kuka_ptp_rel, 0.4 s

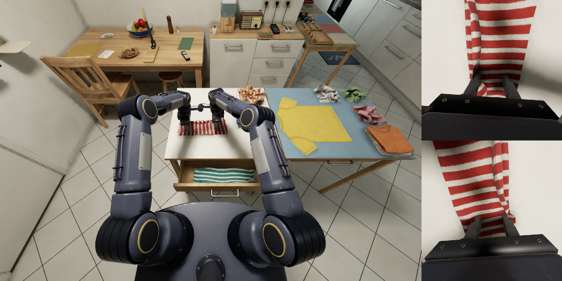R joints -11 84 9 36 -32 66 -64, 659 -32 836, 3 0 -100, 100 0 3, 46. L joints -3 72 2 54 -27 56 -72, 643 139 836, 3 -1 -100, -100 1 -3, 49. Torso joints 570. Base. Head 0 56. Camera 45 0 1572, 56 0 -83, 0 -100 0

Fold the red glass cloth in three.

R: PTP_REL {A1 -0.12, A2 1.56, A3 0.13, A4 -3.49, A5 0.17, A6 1.33, A7 -1.03}
R: GRIP(57.5)
L: PTP_REL {A1 0.09, A2 1.31, A3 0.25, A4 -3.26, A5 0.23, A6 1.87, A7 -0.95}
L: GRIP(60.3)
